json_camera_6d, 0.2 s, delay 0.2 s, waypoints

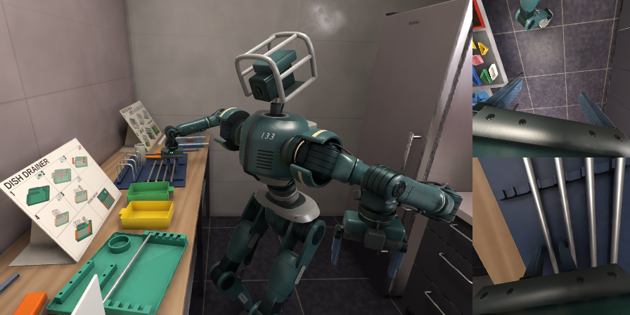R -342 66 1429, -3 94 35, -99 3 -15, 28. L 288 243 600, -3 93 36, 96 13 -26, 110. Base. Camera 604, 3 -93 -35
{"right": {"position": [-0.342, 0.066, 1.429], "rotation": [0.145, 0.353, -0.924, -0.989, 0.026, -0.145], "gripper": 0.028}, "left": {"position": [0.288, 0.243, 0.600], "rotation": [0.286, -0.335, 0.898, 0.958, 0.131, -0.257], "gripper": 0.110}, "base": [0.000, 0.000, 0.000]}

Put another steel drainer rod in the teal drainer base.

{"right": {"position": [-0.342, 0.065, 1.429], "rotation": [0.141, 0.355, -0.924, -0.989, 0.022, -0.143], "gripper": 0.000}, "left": {"position": [0.288, 0.243, 0.601], "rotation": [0.293, -0.337, 0.894, 0.955, 0.138, -0.261], "gripper": 0.110}, "base": [0.000, 0.000, 0.000]}
